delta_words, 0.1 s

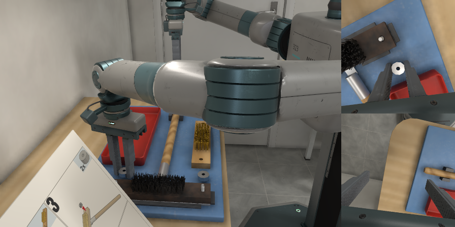R 13 337 1124, 0 100 0, -6 0 -100, 128. L -138 473 633, 0 100 0, -91 0 41, 27. Camera 505, -2 44 90, 100 4 0

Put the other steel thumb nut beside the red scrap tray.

R right 0 L right 0 tipaway 0 open 18
